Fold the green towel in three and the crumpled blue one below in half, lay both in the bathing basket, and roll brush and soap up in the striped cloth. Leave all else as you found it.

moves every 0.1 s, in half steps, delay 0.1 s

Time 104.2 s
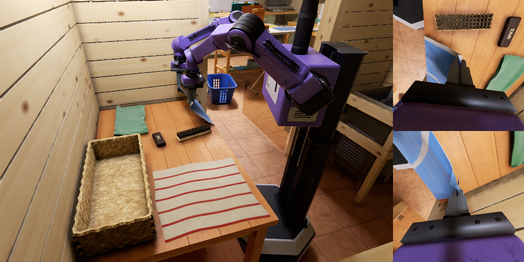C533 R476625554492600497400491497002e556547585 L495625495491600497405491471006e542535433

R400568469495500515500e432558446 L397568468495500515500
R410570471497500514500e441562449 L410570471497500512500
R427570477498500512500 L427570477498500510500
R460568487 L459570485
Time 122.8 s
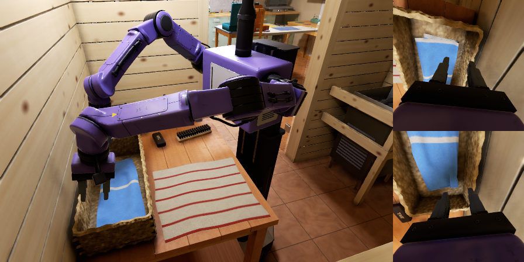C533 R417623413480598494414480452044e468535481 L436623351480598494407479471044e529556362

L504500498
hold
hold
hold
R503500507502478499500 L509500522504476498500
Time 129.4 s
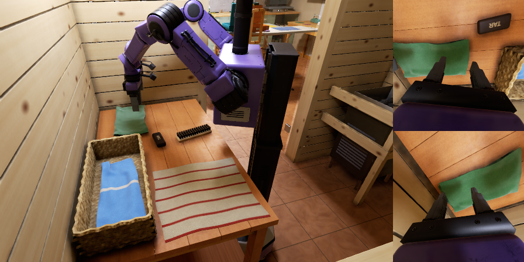C533 R427624530500600500503500400058e500528542 L435624485500600500503500400058e482527431

hold
hold
hold
R475536506500490500507 L484536503500490500507
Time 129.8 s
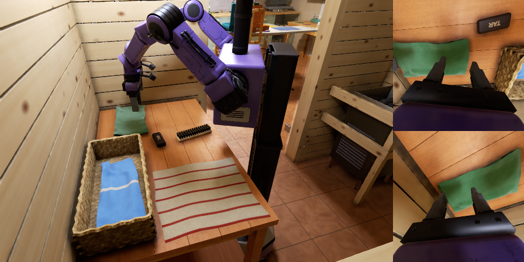C533 R427624530500600500503500400058e500528542 L434624485500600500503500400058e482527430

R447572509500480500512 L466572501500480500512
R428600515500474500500 L451598501500472500500
R425602517500472500504 L448600505500472500503
R438596513500476500500 L458592505501476502500
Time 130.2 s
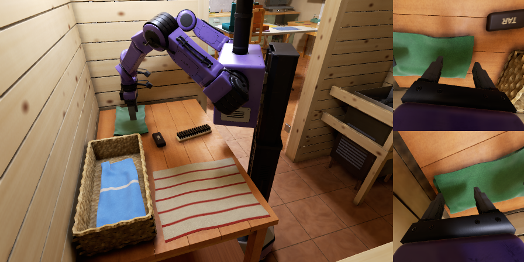C533 R418637531500600500515500401074e492539543 L428637485501600500516500401074e477533435

R454586509501480502500 L470584502501482502500
R474576505 L482574499501488502500
R486564502501494502481 L491564499501494502482
R495542498501498502500 L497540503e487526505
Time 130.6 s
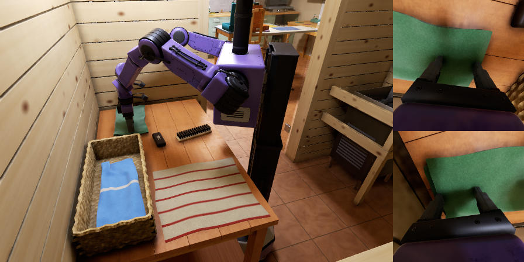C533 R410653533501600500526500404072e483557543 L423653486501600500527500404074e471545441

R500520496501500502490 L498518505500500500490
R501520493500500500490 L498518505499500498490
R499518494499500498490 L496516506499500498490
R501518493499500498490 L496516506499500498490
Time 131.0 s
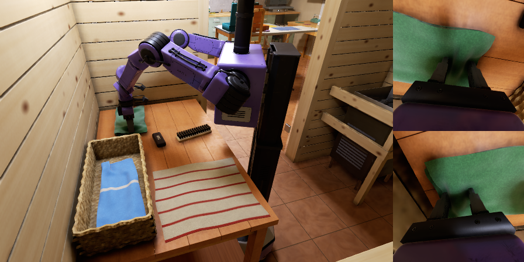C533 R410654532499600500527500404040e482560542 L422654487499600501527501404046e470548441

R502518495499500498490 L497516508499500498490
R501518493499500498490 L497516508499500498490
R500518496501500497490 L498516505497502499490
R501518497501500497490 L497516503499502498490
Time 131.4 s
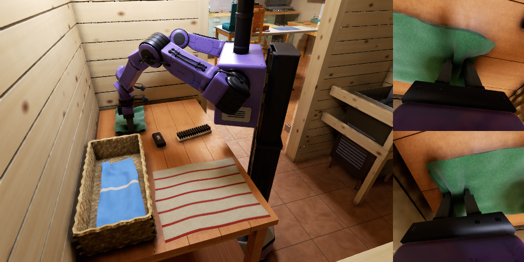C533 R410654530499600500527500404024e482559542 L422654488499600501528501404030e470549442

R500514500501500497490 L499512503499500498490
R498496501499500498490 L498494501499500498490
R499476503499498498490 L500474500499500498490
R499456503500498500491 L499454498499500498491
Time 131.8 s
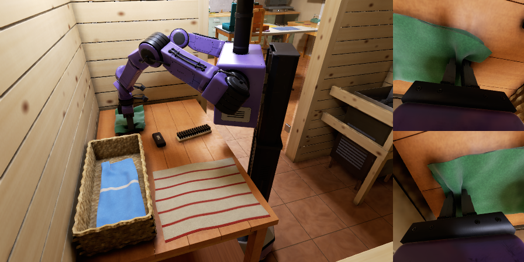C533 R410653530500600499527500404016e483559541 L422653489499600501527501404017e470548442

R501446502503500501492 L501446497499500498492
R501458502503500501492 L502460495497500499493
R500480504502500499492 L502480495498500501493
L500496496498500501493
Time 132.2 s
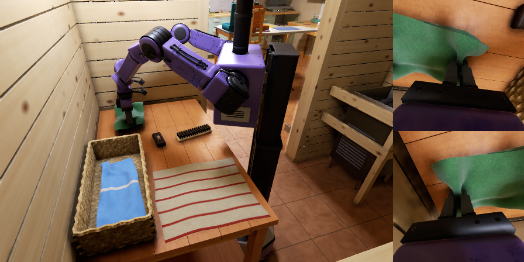C533 R410645529500600500527500404016e484553542 L422645489500600501527501404013e472543441

hold
hold
hold
hold
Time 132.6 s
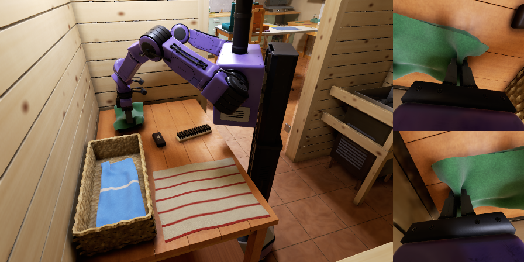C533 R410645530501600499527499404016e484553542 L422645489499600501527501404013e472543441

R500498504
hold
hold
R500466504 L502466495
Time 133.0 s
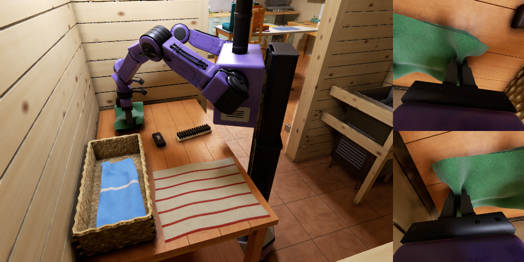C533 R410645530500600499527499404016e484553542 L422645489499600501527501404013e472543441

R503434503503502501500 L501434493497502499500
R514418492503510501500 L502420484497508499500
R529428477503518501500 L505428470497518499500
R541442459502526499500 L505442455499526498500
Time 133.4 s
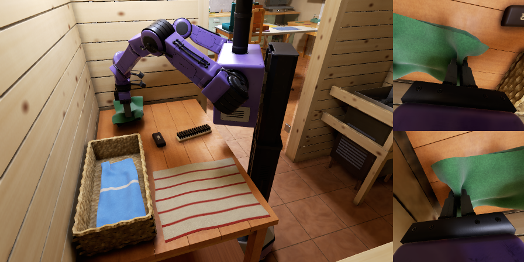C533 R412634528500600499524499403015e487547542 L422634488499600500524500403013e475538439

R551452446502532499500 L506454443499534498500e508470438
R559458440499536498500 L507460439499538498500e507474434
R563460439500538500500 L507462439498538501500e509476435
R565460438499540498500 L505460441498538501500
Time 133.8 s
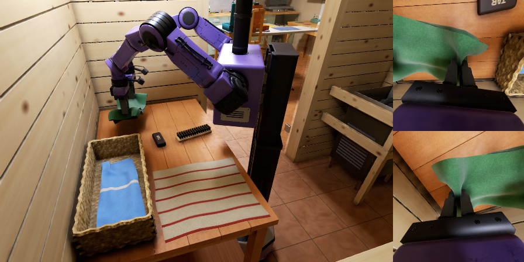C533 R421626518499600500503500400015e494535536 L423626477500600501503501400012e477532428

R564462436501540497500 L506462443498538501500
R562462437501538497500e546458474 L505462441499540498500
R562462437499538498500e542462491 L505462441499538498500
R562460437499538498500e540466503 L505462441500538500500
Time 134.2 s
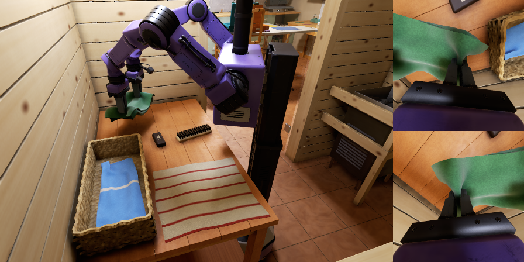C533 R433618506500600500478500402015e503526529 L424618466500600500478500402012e479528416

R560464442500536500500e536472502 L505466446498536501500
R542476460502524499500e525482502 L503476462498526501500
R522488484502512499500
R505498502501504497493
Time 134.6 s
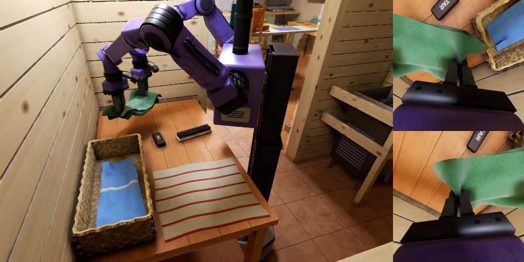C533 R442613496499600500459499409013e510520529 L425612458500600501459501409012e482526405

R501500508501500497493
R503502507501500497494
R504500505
hold
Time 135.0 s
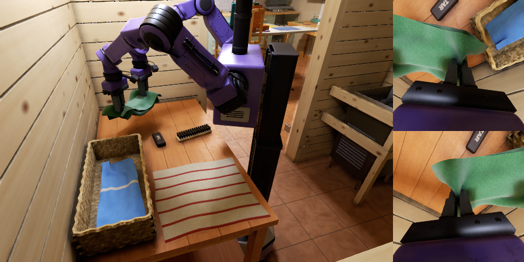C533 R442613496500600499459499409013e510520529 L425613458500600501459501409012e482526405

hold
hold
hold
L498500496
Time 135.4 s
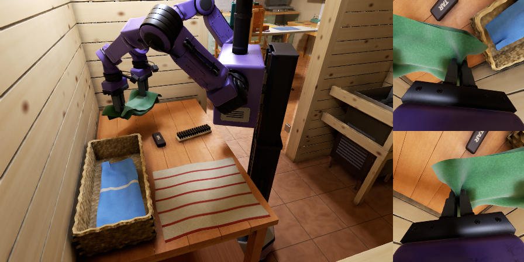C533 R442613496500600499459499409013e510520529 L425613458500600501459501409012e482526405

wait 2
B500500506
B500500517
B500500530
R503500501 L499500492 B500500541
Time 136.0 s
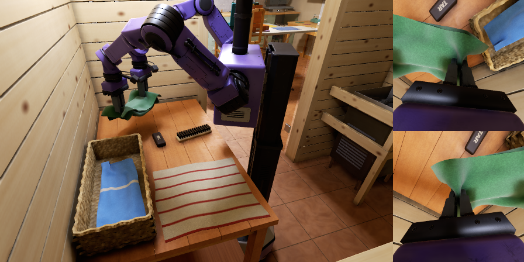C533 R442613494500600499461499408013e509520528 L425613455500600501460501408012e484526403

B500500551
L499500492498498501500 B500500560
B500500568
R502498504 B500500573
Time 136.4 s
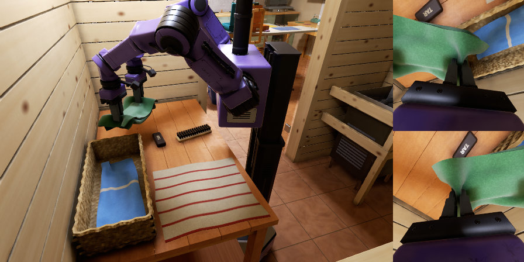C533 R440613476500600499474499403012e502520520 L430612435500600501474501404012e495526393

B500500576
L499500494 B500500578
R502500506 B500500577
R501500506503498501500 B500500574
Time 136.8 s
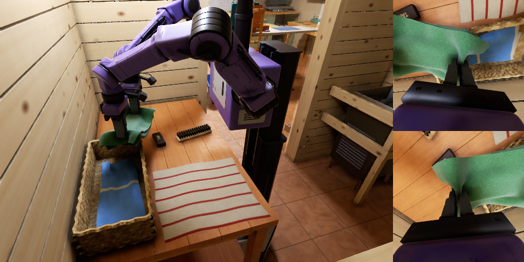C533 R443613449500600499496499400012e493520506 L442613407500600501496501400012e516526380

B500500570
B500500564
B500500555
R499500509 L499500498 B500500545
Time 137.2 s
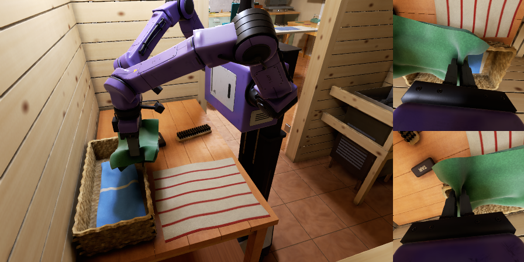C533 R451613425500600499518499402012e488520491 L459612384499600501517501402013e537526373

B500500534
L497500499 B500500522
B500500510
R495500509 L497502499
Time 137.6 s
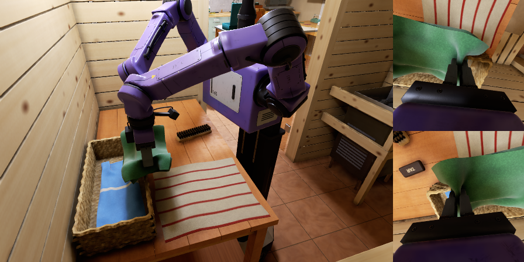C533 R457613413500600499528499404012e487520483 L469612373499600501528501404013e548526371

hold
hold
hold
hold
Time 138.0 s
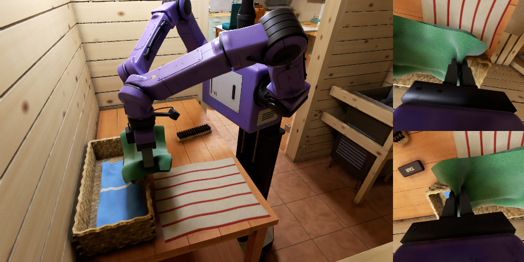C533 R457613413500600499529499404012e486520483 L469613373499600501528501404013e548526371

R456502488500500500500 L457502486500500500500
R413506478 L414506471
R387520474502500499500 L389520464497498499500
R390536477 L394536465
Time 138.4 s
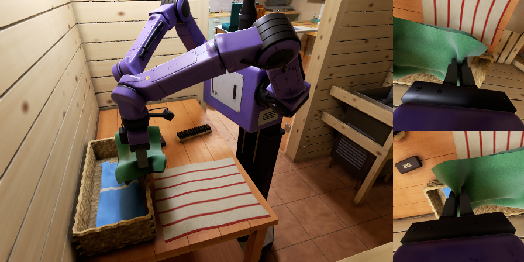C533 R451612411500600498528498404012e482524481 L463612371499600502527502404013e542530372

R417560483 L419560473
R446580490503498503500 L446580480
R468596496 L470598485e454566498
R478602500 L480602489e465560495
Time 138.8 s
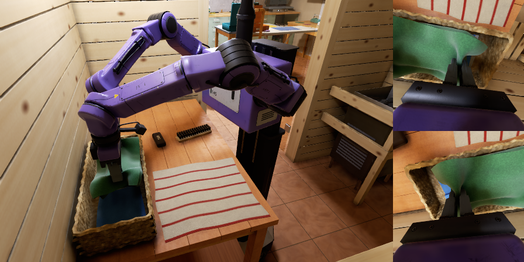C533 R434623407501600499528499404012e473536474 L446623367500600501528501404013e526542374

R486598504 L488600492e472554496
R492590506 L493590494e478546499
R496582506 L500582496
R499574507501498502511 L502574495497496499511
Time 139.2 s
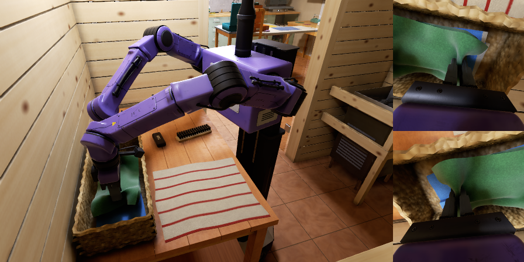C533 R431641406501600499528499404012e469546470 L444641366500600501528501404013e521553374

R498550512 L502550490
R497524512501500502523 L501524491498498501525
R495508515 L502506490
R497502512500500500523 L504504490498500501523
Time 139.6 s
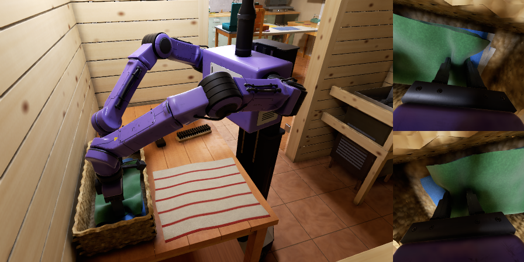C533 R431651407501600500529499404038e467551468 L444651364501600501529500404038e518559373

R495502515 L503502488
R496496510 L502496488
R497468508 L501466493
R500432504 L500432496
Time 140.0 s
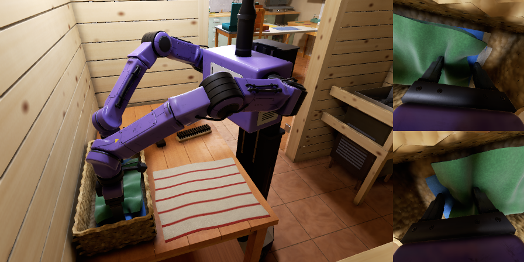C533 R430651410500600499529499404070e467549470 L445651362500600500529500404070e519558373

R501408502 L500408500
R501402502 L503402501
R500402500 L501402502e522460500
R500410500 L500410500e520468500
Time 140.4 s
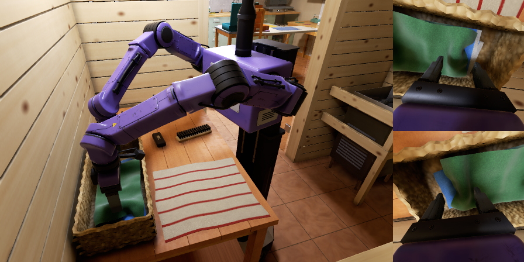C533 R430636410500600499529499404070e469541473 L445636362500600499529499404070e522550373

R500440500 L500442500e512480502
L500474500
hold
hold
